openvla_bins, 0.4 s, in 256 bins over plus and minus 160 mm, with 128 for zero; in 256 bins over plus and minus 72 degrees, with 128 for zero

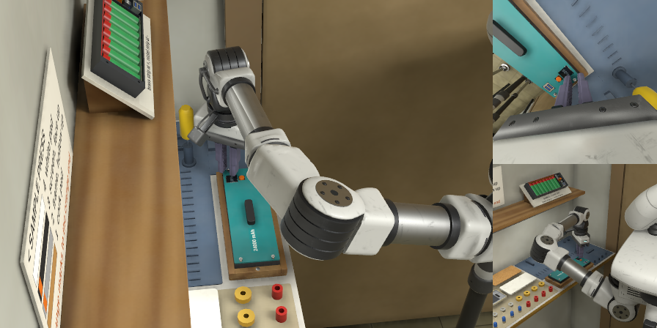R -33 5 1431, 0 73 68, -93 -26 27, 12. Camera 1021, 0 -73 -68

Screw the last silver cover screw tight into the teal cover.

128 128 128 128 108 110 1
